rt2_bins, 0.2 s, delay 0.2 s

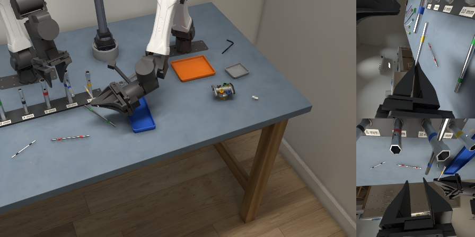R 295 -217 153, 41 16 -90, -33 94 2, 34. L 367 -119 102, 19 -95 -26, -10 24 -97, 4. Camera 1308 -243 977, -65 28 -71, 36 93 4

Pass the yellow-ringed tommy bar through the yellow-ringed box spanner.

0 128 128 127 128 128 127 141 116 132 124 123 124 120 255
